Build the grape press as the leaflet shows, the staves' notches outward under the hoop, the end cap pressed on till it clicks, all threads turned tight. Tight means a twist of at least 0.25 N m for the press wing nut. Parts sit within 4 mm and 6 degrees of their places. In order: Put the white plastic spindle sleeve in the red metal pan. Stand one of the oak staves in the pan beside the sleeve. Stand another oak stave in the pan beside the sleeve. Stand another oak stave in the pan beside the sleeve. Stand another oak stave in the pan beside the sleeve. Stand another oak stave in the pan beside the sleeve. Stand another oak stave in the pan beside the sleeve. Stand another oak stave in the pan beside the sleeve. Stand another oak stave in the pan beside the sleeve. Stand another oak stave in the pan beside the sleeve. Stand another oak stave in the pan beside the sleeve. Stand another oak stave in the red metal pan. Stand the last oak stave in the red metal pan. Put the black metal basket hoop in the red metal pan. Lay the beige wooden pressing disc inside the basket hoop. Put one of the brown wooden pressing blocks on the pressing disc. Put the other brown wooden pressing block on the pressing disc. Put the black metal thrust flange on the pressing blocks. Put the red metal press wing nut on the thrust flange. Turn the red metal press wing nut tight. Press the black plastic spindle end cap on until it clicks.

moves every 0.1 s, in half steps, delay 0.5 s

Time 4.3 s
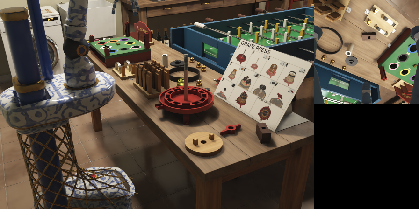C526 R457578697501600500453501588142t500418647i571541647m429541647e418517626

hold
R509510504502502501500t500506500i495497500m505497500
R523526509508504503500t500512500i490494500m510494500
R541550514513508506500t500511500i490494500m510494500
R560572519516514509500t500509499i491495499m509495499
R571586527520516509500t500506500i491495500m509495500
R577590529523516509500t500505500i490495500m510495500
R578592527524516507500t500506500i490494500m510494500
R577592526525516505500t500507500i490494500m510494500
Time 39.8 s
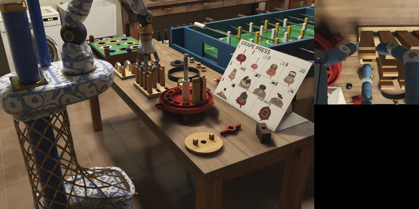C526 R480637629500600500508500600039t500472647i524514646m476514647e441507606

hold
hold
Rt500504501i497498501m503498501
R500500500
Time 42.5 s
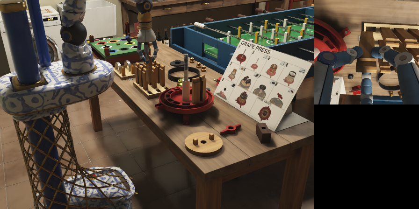C526 R481619624501600499501501600019t500484646i513509647m482510649e424500605

R571504403501450496500
R578504411502450497500
R587504416503452495500
R588506425503454495500
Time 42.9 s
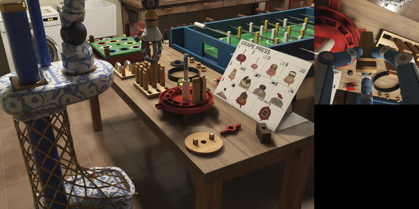C526 R489615603500600501470499595019t500484646i513509647m482510649e425501599

R574516442503462495500
R554526460502474497500
R530534477501486498500
R509534494
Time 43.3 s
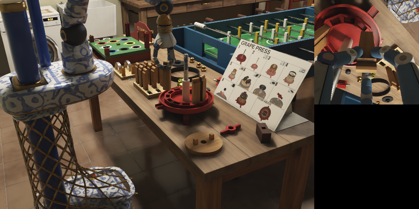C526 R504616582501600503437498577019t500484646i513509647m482510649e435508584

R502522501
hold
hold
hold
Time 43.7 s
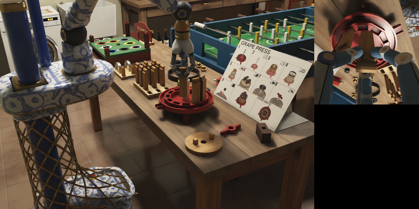C526 R519619569501600507418497557019t500484646i513509647m482510649e446519571

R502506501498498499500
R505514503497496501500
R505518503
R503520499
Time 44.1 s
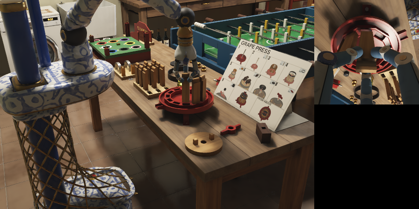C526 R521624568501600507417497555019t500484646i513509647m481510649e448522570

R499522497
R500524500
R500516500
R500506500
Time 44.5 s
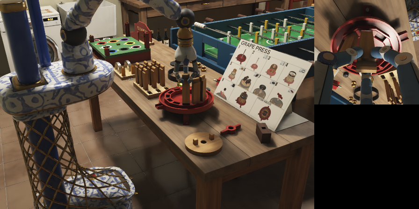C526 R521626568501600506416498554019t500484646i513509647m482510649e449523570

hold
hold
Rt500499500i502500500m505498498
Ri501500500m502499499
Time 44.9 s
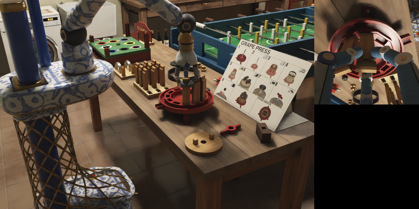C526 R521631568501600506416497554019t500484646i513509647m481510649e451525569

Rm499500500
Rt500499500i500501500m499501500
Rt500498500i501502500m498501500
Rt500497500i502502500m498501500
Rt500494500i505503500m496502499
R500496500t500491500i509504500m494504498
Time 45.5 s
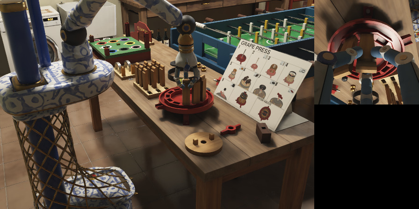C526 R521631568501600506416498554020t500484646i514509647m481511649e452525569

R500492500t500492500m496503498
R500478500i506502500m498501499
R499458502
R494428505500502500500m501500500
R485408514499506502500m501500500
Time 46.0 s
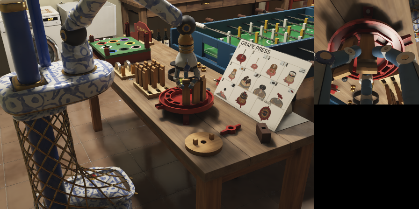C526 R521632568501600506416498554026t500480646i516511646m478512649e452525569

R470420533499514502500
R453446550499522502500
R436478568496530502500
R427504581496536502500
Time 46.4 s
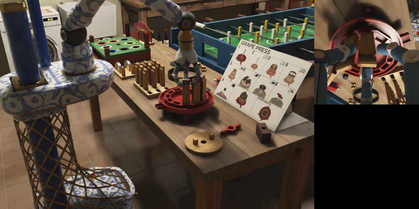C526 R521626568501600506416498554040t500472646i524514646m475514647e450523570

R428516591498538503500
R434520596498540503500
R446522599498540503500
R457524604499540502500
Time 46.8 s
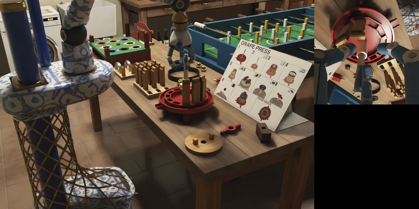C526 R515610575502600505422498562040t500472646i524514646m476514647e440513578

R472522607501540503500
R482522611501540503500
R492522614501540503500
R505520613502540501500
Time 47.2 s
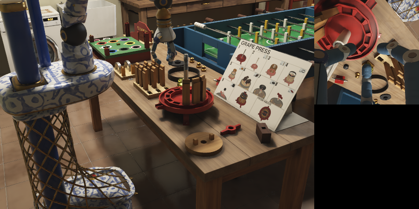C526 R500612594502600501442500581040t500472646i524514646m476514647e431504592

R516524611502538501500
R518532605502536501500
R518552587500530500500
R513568565501522498500
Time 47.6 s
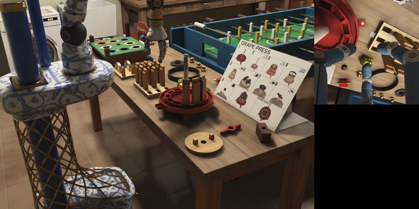C526 R493617617501600499469501595040t500472646i524514646m476514647e431502601

R508570537501514498500
R504562512
R500550500e532524503
R499540497e524520500
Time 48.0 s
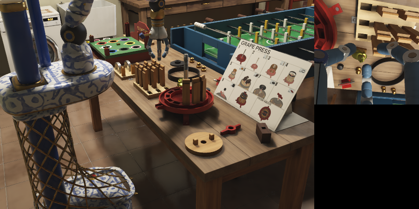C526 R495623641499600499498501600040t500472646i524514646m476514647e442507609

R501524498
hold
hold
hold
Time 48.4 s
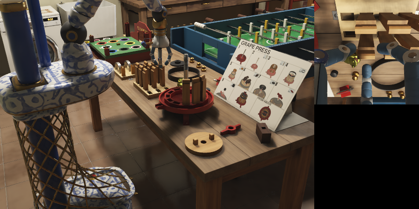C526 R496638651500600499509501600040t500472646i524514647m476514647e454515616

R500500500t500504502i497498501m503498501
hold
Rt500504501
Rt500507499i496498500m503498501
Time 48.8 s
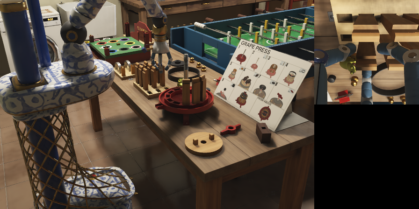C526 R496643651500600499508501600040t500472646i524514646m476514647e457518616

Rt500507499i496498500m503498501
Ri496498500m503498501
Rt500502499i495497499m505497499
Rm505497498
Rm506497498
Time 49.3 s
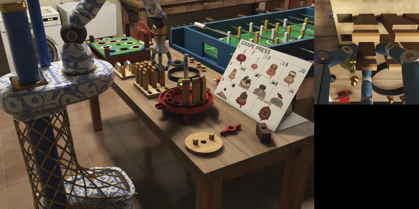C526 R496643651500600499508501600033t500476648i522512647m478513648e457518616

Rt500501500i497499499m506497498
Ri496499498
Rt500502500i494499498
R500496500t500503499i493499497
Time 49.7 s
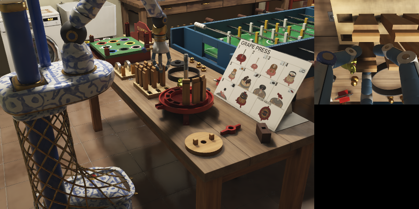C526 R496643651500600499508501600023t500482647i517510647m481511649e457518616

R500478500i493500498
R500458500t500503499
R501434498500504500500
R505416496500510500500
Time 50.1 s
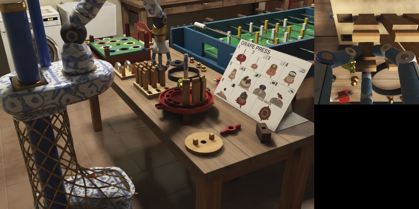C526 R496643651500600499508501600021t500482647i516509647m483509648e457518616

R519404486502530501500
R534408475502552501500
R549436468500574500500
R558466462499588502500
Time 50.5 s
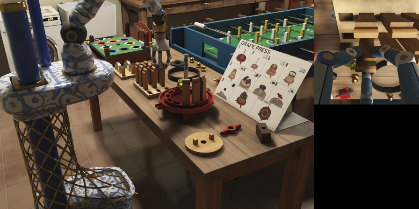C526 R497639651500600499509501600019t500483647i514508646m482510648e455515615

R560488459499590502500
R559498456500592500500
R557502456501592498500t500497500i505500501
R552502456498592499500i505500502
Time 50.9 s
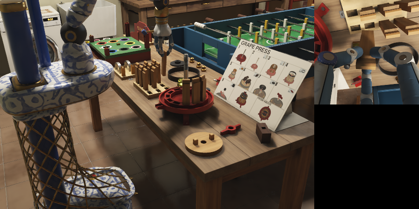C526 R501619648500600500531500595018t500484646i512507646m482510649e445509612

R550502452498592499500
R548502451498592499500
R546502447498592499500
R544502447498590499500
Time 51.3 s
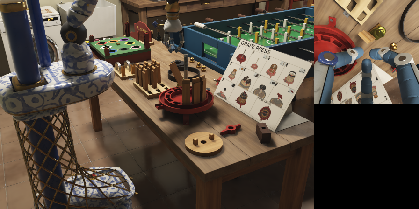C526 R515615638499600500588500547012t500485646i510508645m487507647e450512613

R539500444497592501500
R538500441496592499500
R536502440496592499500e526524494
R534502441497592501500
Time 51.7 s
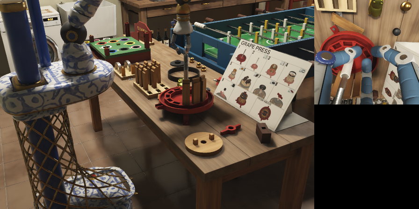C526 R525615629499600499599500487016t500482646i514508647m488507646e454515614

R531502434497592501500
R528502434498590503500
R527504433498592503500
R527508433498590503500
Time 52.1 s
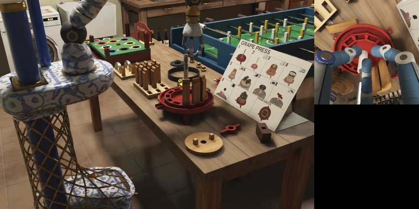C526 R534616616499600498568499427016t500482646i515508647m488507646e460520614

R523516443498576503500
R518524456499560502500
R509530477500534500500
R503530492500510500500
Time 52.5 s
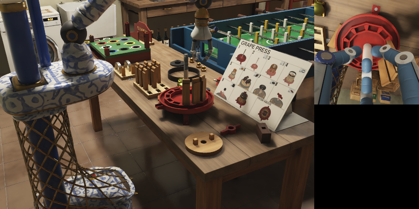C526 R541616603496600498505498400016t500482646i515508647m488507646e466526612

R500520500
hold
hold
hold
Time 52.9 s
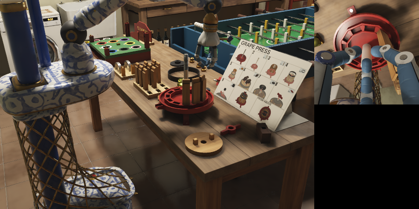C526 R546620590492600500449496414016t500482646i515508647m488507646e473536608

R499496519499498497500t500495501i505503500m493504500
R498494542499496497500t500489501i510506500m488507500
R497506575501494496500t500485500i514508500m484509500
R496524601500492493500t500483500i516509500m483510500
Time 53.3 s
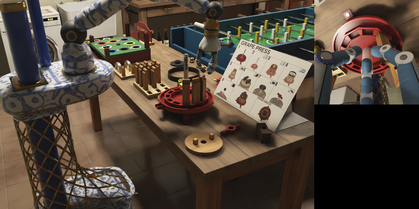C526 R546624590492600500445496416016t500482646i515508647m488507646e475538608

R482538611500492493500t500482500i517509500m483510500
R459546605500490493500t500482500i517510500m483510500
R428548577501488496500t500485500i514508500m486508500
R401548548499488497500
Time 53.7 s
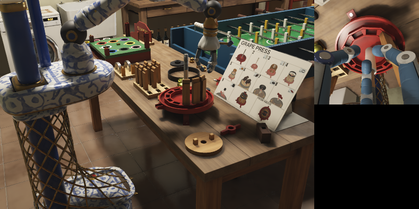C526 R546623594494600500446497416026t500478647i518511647m483510646e473536610

R389548523500490500500
R391546510500492500500e465464498
R420544503
R451536500501498503500
